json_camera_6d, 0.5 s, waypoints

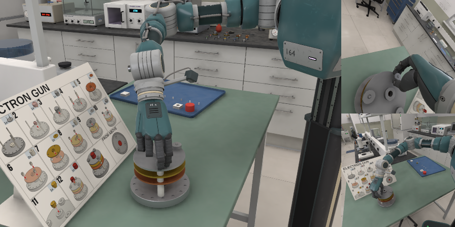R -20 107 744, 2 91 40, 15 40 -91, 13, tips 15 31 123, 25 55 125, 7 63 126, -10 40 61, -21 40 55. Base. Camera 523, -1 -91 -41
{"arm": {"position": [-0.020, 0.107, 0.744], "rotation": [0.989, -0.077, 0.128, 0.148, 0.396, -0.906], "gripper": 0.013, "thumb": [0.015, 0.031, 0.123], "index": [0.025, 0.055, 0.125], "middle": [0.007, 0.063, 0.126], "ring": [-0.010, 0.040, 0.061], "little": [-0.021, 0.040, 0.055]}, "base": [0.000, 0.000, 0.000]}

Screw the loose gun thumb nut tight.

{"arm": {"position": [-0.020, 0.107, 0.746], "rotation": [0.842, 0.199, -0.501, -0.539, 0.351, -0.766], "gripper": 0.000, "thumb": [0.016, 0.043, 0.120], "index": [0.022, 0.046, 0.122], "middle": [0.006, 0.048, 0.120], "ring": [-0.010, 0.041, 0.057], "little": [-0.021, 0.041, 0.053]}, "base": [0.000, 0.000, 0.000]}
